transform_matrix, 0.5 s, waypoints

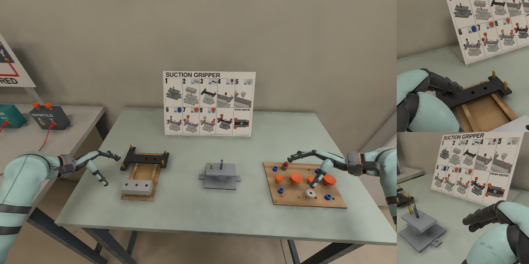R 443 -290 158, -26 72 -65, 94 34 0, 81, tips 13 -10 103, 18 89 104, 3 90 105. L 436 309 130, 0 -61 -79, -100 0 0, 81, tips 13 10 103, 18 -89 104, 3 -90 105. Base. Camera 97 5 627, 73 4 -68, 6 -100 0
right matrix: -0.217 0.941 -0.261 0.443 0.609 0.340 0.717 -0.290 0.763 -0.003 -0.646 0.158; gripper: 0.081; thumb: 0.013 -0.010 0.103; index: 0.018 0.089 0.104; middle: 0.003 0.090 0.105
left matrix: 0.001 -1.000 0.004 0.436 -0.794 -0.003 -0.608 0.309 0.608 -0.002 -0.794 0.130; gripper: 0.081; thumb: 0.013 0.010 0.103; index: 0.018 -0.089 0.104; middle: 0.003 -0.090 0.105
base: 0.000 0.000 0.000

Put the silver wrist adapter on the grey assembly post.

right matrix: -0.217 0.941 -0.261 0.443 0.608 0.340 0.717 -0.290 0.764 -0.003 -0.646 0.158
left matrix: -0.004 -1.000 -0.003 0.433 -0.793 0.005 -0.609 0.261 0.609 0.000 -0.793 0.064; gripper: 0.062; thumb: 0.013 -0.003 0.104; index: 0.018 -0.075 0.105; middle: 0.003 -0.076 0.105
